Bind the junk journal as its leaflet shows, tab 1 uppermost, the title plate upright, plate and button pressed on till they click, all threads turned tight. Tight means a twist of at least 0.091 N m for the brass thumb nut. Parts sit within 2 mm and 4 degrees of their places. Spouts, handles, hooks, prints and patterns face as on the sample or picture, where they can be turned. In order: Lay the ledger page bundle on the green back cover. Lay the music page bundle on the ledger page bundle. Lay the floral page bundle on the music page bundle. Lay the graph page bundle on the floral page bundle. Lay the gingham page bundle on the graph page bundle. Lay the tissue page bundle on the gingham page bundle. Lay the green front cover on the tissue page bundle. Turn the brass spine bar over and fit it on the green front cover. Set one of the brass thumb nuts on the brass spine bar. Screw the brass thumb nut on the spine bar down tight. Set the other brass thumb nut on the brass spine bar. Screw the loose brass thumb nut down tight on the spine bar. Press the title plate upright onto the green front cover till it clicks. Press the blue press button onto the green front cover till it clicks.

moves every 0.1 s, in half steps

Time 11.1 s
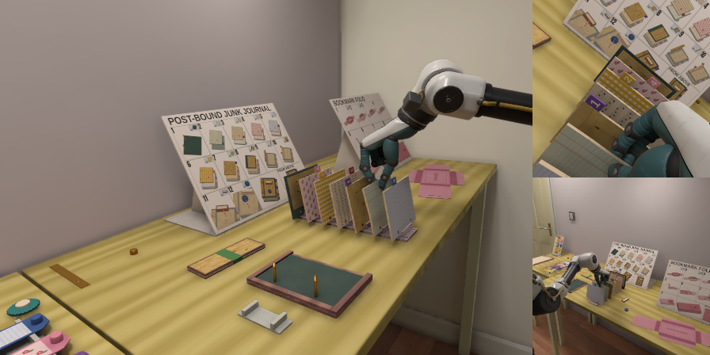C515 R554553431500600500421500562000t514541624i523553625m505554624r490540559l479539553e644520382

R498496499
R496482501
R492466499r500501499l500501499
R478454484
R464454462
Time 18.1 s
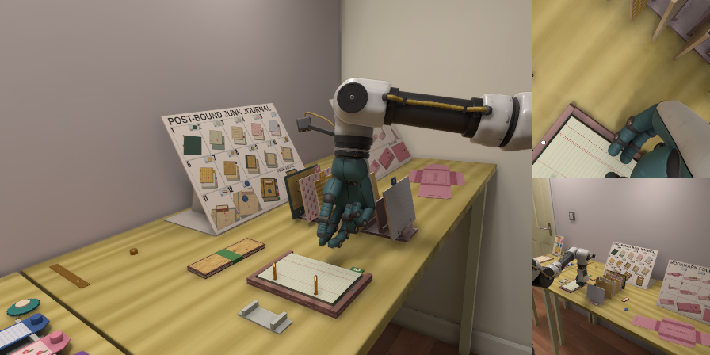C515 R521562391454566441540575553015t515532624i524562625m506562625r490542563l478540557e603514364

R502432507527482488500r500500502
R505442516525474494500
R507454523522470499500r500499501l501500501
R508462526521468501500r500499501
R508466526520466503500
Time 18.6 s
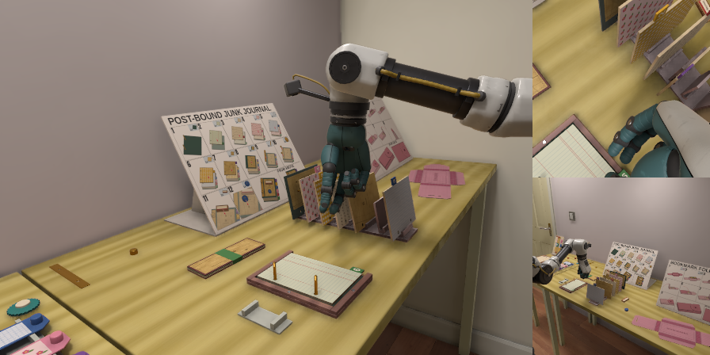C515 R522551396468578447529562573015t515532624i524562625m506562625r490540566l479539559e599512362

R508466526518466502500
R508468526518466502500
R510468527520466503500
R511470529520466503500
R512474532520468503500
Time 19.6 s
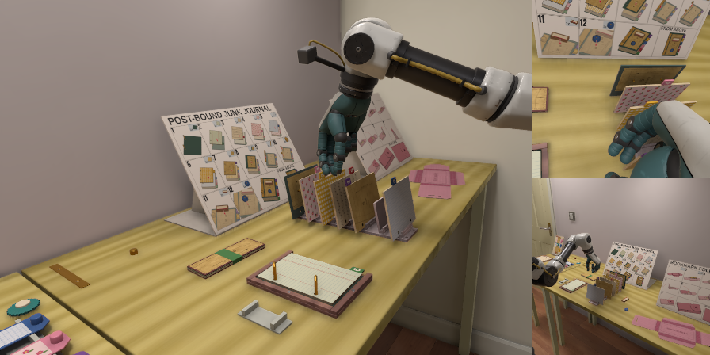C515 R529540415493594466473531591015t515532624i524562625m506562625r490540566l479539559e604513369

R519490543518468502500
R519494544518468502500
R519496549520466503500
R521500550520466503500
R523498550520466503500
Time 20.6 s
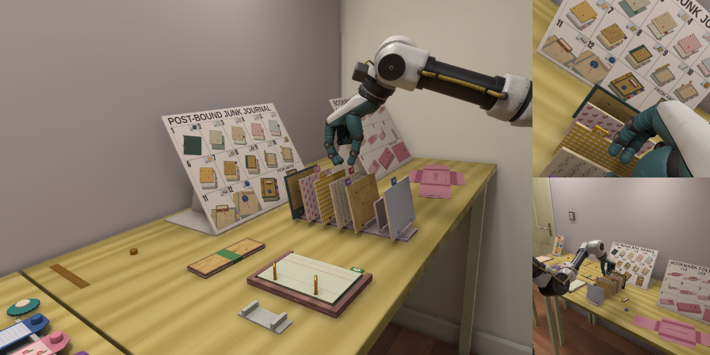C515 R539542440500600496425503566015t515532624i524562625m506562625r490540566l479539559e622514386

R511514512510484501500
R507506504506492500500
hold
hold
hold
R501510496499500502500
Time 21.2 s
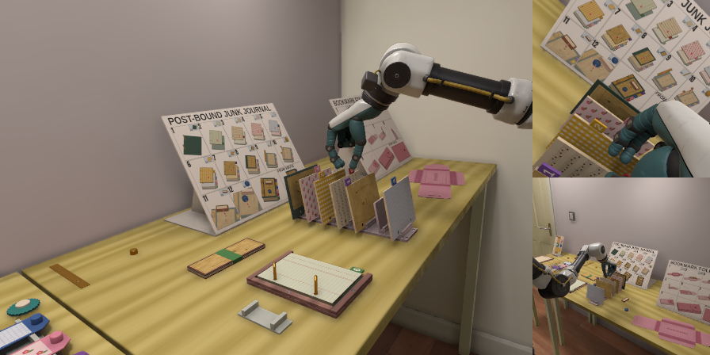C515 R540544442500600500421500562015t515532624i524562625m506562625r490540566l479539559e626515387

R503524497
R503530497
R501526498
R499522497
R499520496
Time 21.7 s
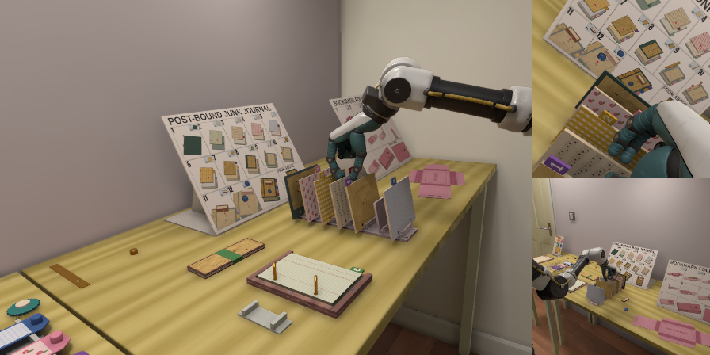C515 R540551442500600500421500562015t515532624i524562625m506562625r490540566l479539559e627516385

R501512496
hold
hold
hold
Rt500505500i500495500m500496500
hold
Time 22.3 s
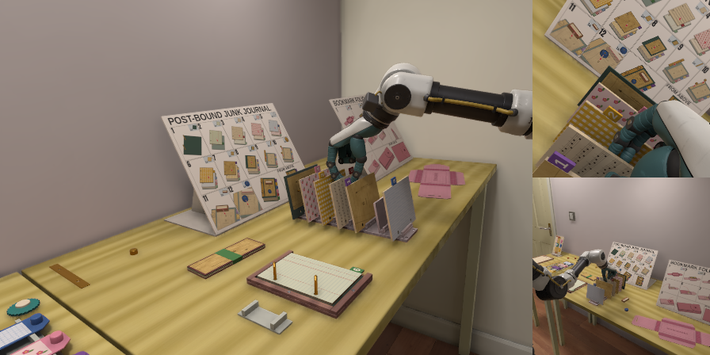C515 R540553441500600500421500562015t515532624i524562625m506562625r490540566l479539559e627516384

Rt500505500i500495500m500496500
Rt500505500i500495500m500496500
R501498498t500504500i500495500m500496500
Rt500505500i500494500m500496500
Rt500500499i500500499m500496500
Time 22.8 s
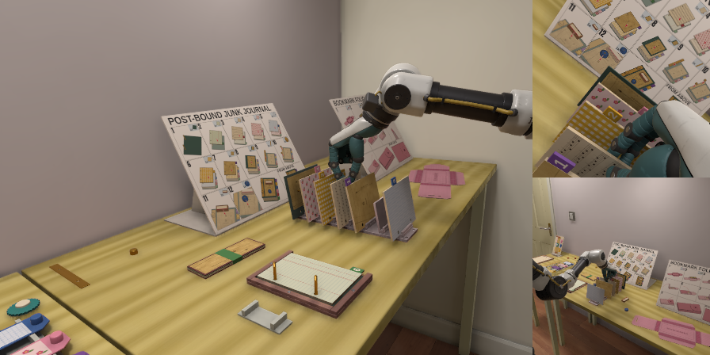C515 R540553441499600500421500562001t515538625i524554626m506555625r490540566l479539559e627516384

Rt501510497i498494498m500497499
Rt503527488i496486494m499490494r500500498l500500498
Rt506541477i495479490m499483489r500500497
Rt507544472i494476487m499480487r500500497l501500497
Rr500500497
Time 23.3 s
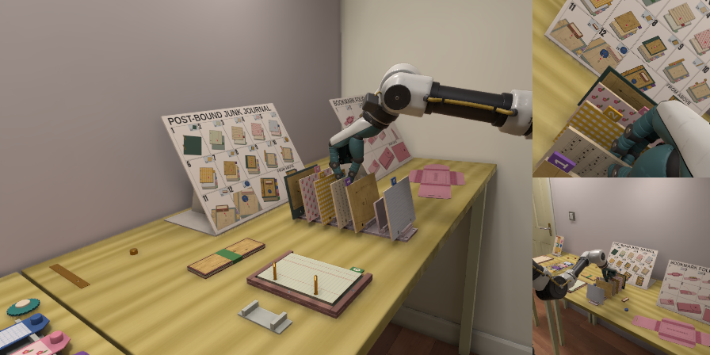C515 R540553441500600500421500562000t515541624i523553626m505554625r490540564l479539557e627516384

R499488497t507542473r500500497l501501498
R496472499m499480487r500500497l500500498
R486458491r500500497l500500498
R473452474
R454452450r500501497l500501498
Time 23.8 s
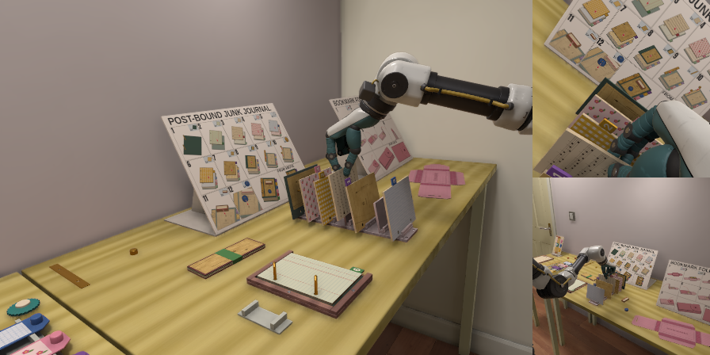C515 R537547440499600500421500562000t515541624i524553626m506554625r490540559l479540554e624516384

R441454431
R433454418
R430454415r500501499l500501499
R434456416496504499500
R442460421492512499500
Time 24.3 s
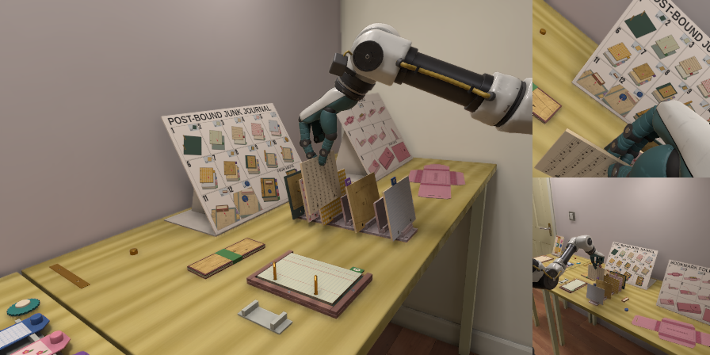C515 R523537423500600500422500562000t515541624i524553626m506554625r490541557l478541552e606514368

R456470432485520499500r499501499
R474482451480526497500
R488492466476530496500
R498496476475532498500
R503498480475532498500
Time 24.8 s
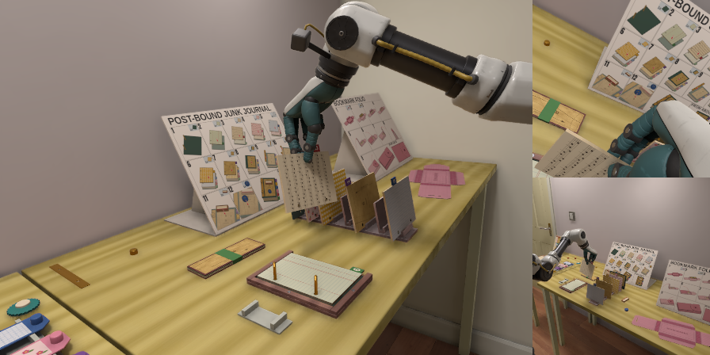C515 R514533408500598482438514577000t515541624i524552626m506554625r490542556l478542551e596510362

R504500482475532498500
R504502482476532496500
R506506483478532497500
R507506486478532497500
R509508486475532498500
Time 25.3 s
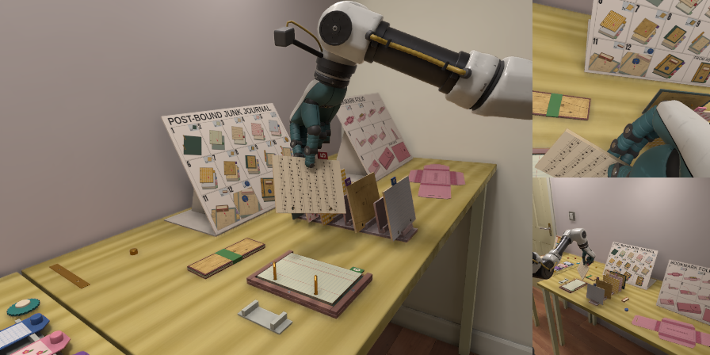C515 R515534404494593463463532587000t515541624i524552626m506554625r490542556l478542551e594508362

R509510486475532498500
R509514486476532496500
R510518484476532496500
R510518484476532496500
R512520485477532499500
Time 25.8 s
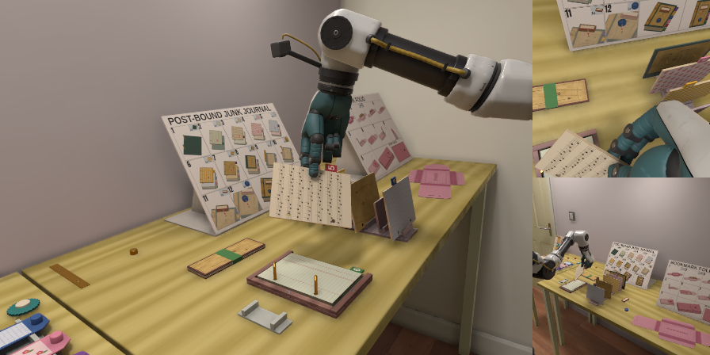C515 R517538400485584448486550585000t515541624i524552626m506554625r490542556l478542551e595509365

R511522487477532499500
R513526487475532498500
R513528487476532496500
R513530486476532496500
R513530486475532498500
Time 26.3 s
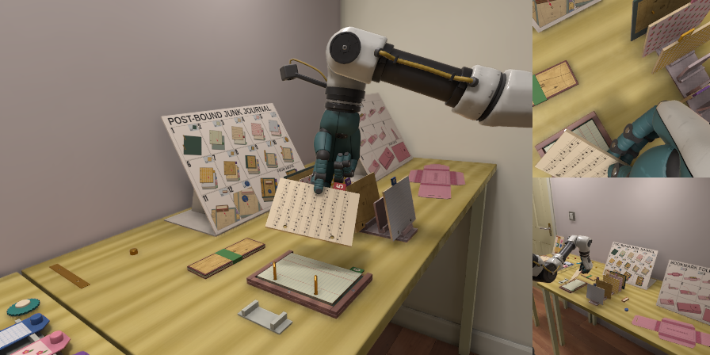C515 R519545397470573438510567574000t515541624i524552626m506554625r490542556l478542551e599511367

R513530487475532498500t508542474m498479486r500501499l500500499
R513532486477532499500
R513530486478530497500
R513528486478528497500
R510520491484522499500
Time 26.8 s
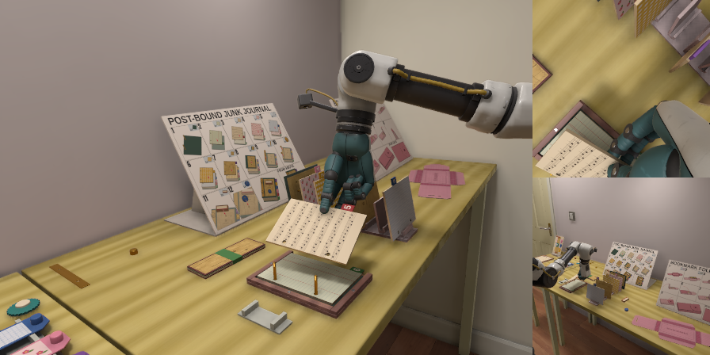C515 R521553394454560435530580553000t515541624i524553626m506554625r490543555l478542551e605514369

R506512494490514499500
R503504497496506501500
R501498496
hold
hold
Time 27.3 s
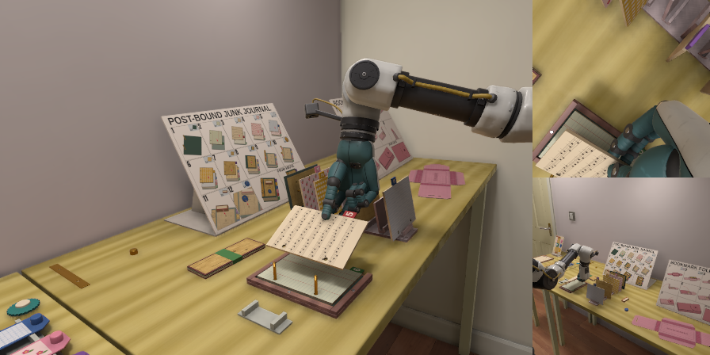C515 R522556393448556435535583544000t515541624i524553626m506554625r490543555l478542550e607515369

hold
R496506492490502505500
R492514487480502510500
R490520486475504512500
R490520486476504513500
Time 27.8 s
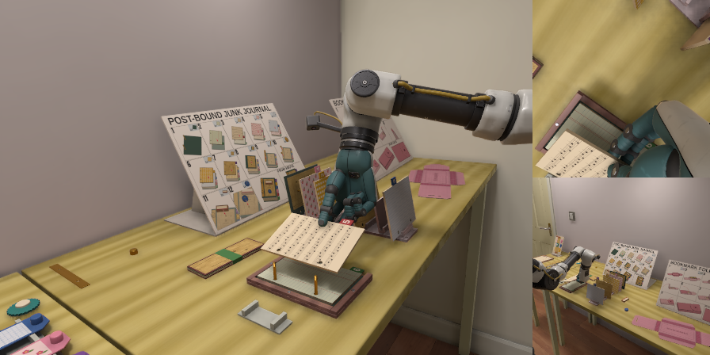C515 R520559391444543430530590532000t515541624i524553626m506554625r490543555l478542550e609515372

R494522487481502512500
R496522488486500510500
R498518493492500506500
R499514497
R501510498
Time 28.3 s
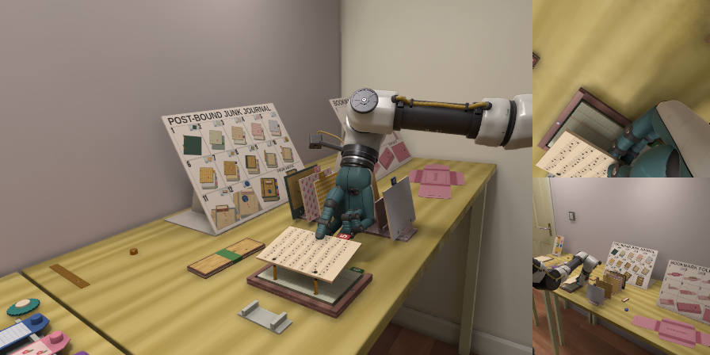C515 R519563389441534426525594523000t515541624i524553626m506554625r490543555l478542550e610515374

R503512499
R503514499
R503516499
R501514498502500501500
R501510498503500499500
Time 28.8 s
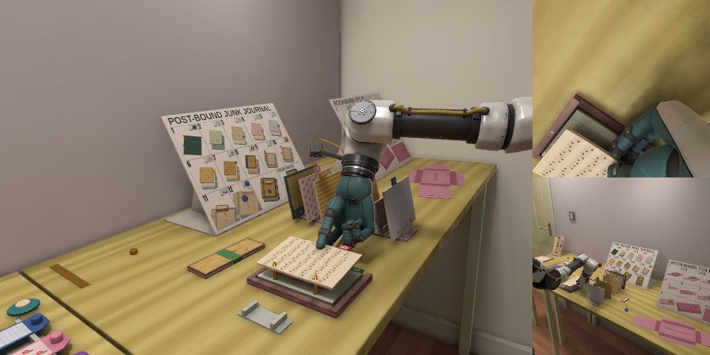C515 R519568389441534426525594524000t515541624i524553626m506554625r490543555l478542550e609515373

R501506496503500499500
hold
hold
hold
R501494498505500498500t505533483i495482491m499483490
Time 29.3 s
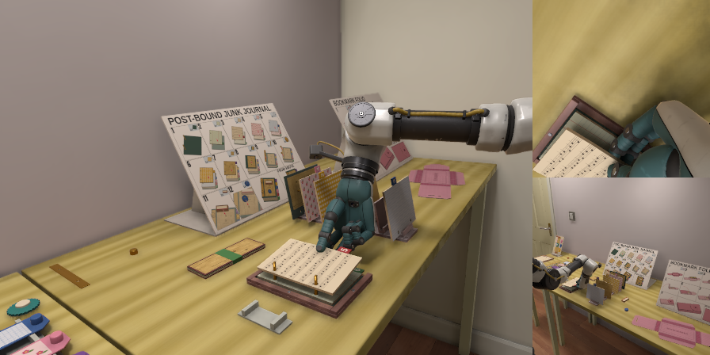C515 R519569389442535427525594525000t515541624i524553626m506554625r490543555l478542550e609515373

R501494498508500496500t502512496i498494498m500494497
R499494496512498496500t500499500i500501500m500501500
R501496496513498494500t500497500i500503500m501503500
R501494496515498493500t500496499i500505499m500505499
R501494498517498493500t500492500i501510500m500509500r500498504l501499504
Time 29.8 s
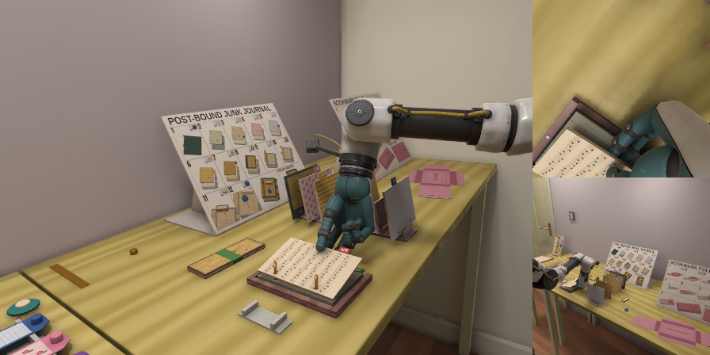C515 R519569389444545430529589534004t515537624i524556626m506557625r490543555l478542550e607515370

R505492504518498489500t500493500i500507500m500506501r500499504l500499503
R511488510520498484500t500496500i500503500m500502501r500498507l501498505
R508466507524500481500r500499504l500499503
R501444503528498480500r500500502
R496430505529492484500r500500502l500500502
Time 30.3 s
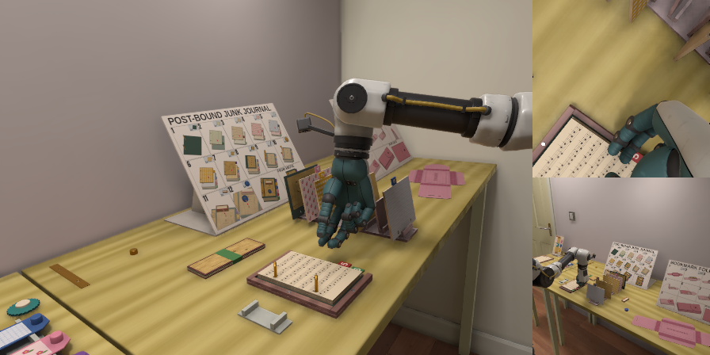C515 R520562391454566441540575553016t515531624i524562625m506562625r490541562l478540556e603514364

R496430511527482488500
R497442520525474494500r500499503l501500502
R498454529524470498500r500500502l501500502
R499462534521468501500r500500502
R499464534518466502500
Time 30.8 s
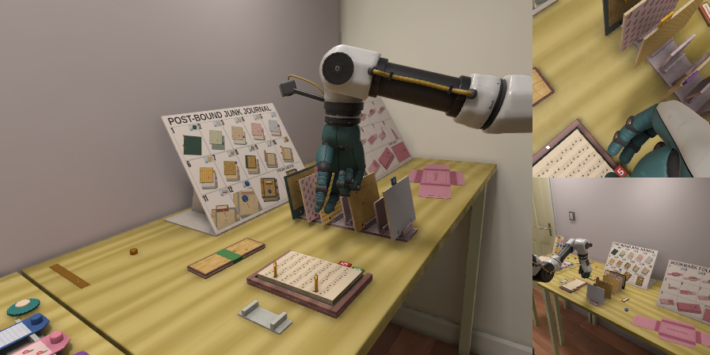C515 R520550399470579447527560575016t515531624i524562625m506562625r490540566l479539559e597511363

R500466532518466502500
R500468532520466503500
R500468536520466503500
R500470536520468503500
R500472538520468503500
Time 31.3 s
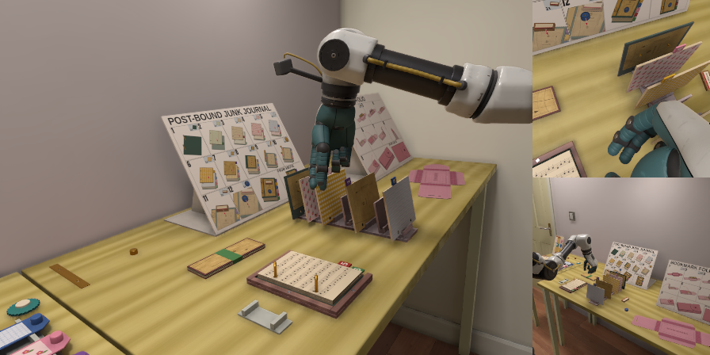C515 R520544408483587454501547588016t515531624i524562625m506562625r490540566l479539559e596509367

R502476539520466503500
R502478543518466502500
R502480545518466502500
R503482547518468502500
R504486550520468503500
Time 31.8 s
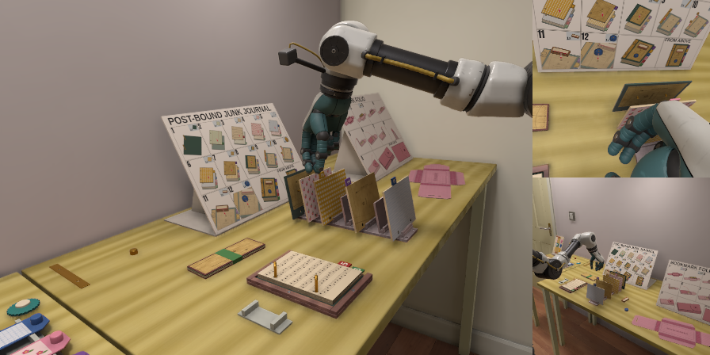C515 R521540419493593464476533591016t515531624i524562625m506562625r490540566l479539559e597507372

R505490554520466503500
R505494559520466503500
R506496561520466503500
R506498563520468503500
R506500561518468502500
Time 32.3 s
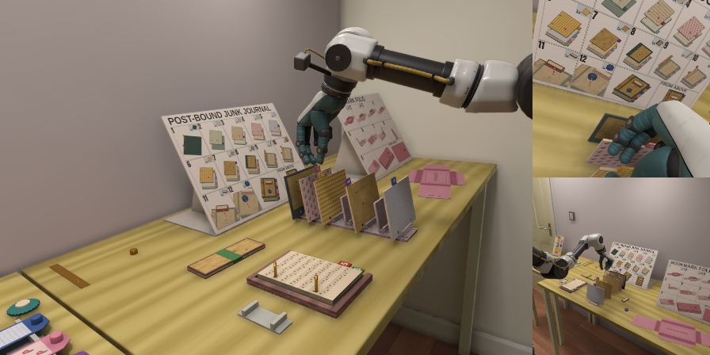C515 R522540437500598481447516583016t515531624i524562625m506562625r490540566l479539559e600506381

R508500562520466505500
R510502558520466505500
R509506554520468503500
R512512540516472501500
R512516525514476503500
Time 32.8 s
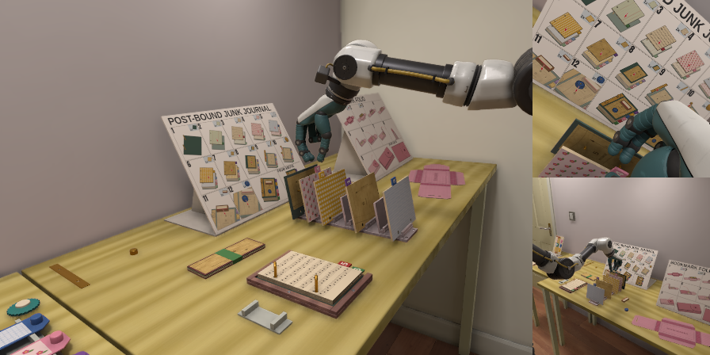C515 R524542452501600497426503567016t515531624i524562625m506562625r490540566l479539559e605504388

R511514512510484501500
R507506504506492502500
hold
hold
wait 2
R501510496
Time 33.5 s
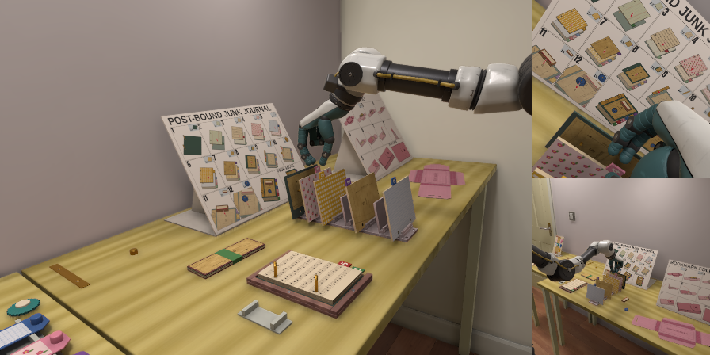C515 R525544453500600500422500562016t515531624i524562625m506562625r490540566l479539559e607505389

R501524496
R501528496
R501524496
R501522496
R503522497
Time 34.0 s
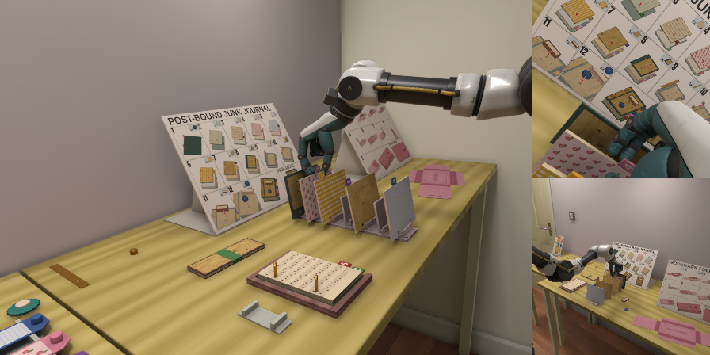C515 R525550453500600500422500563016t515531624i524562625m506562625r490540566l479539559e607506388

R503512499
hold
hold
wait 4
R503494499
hold
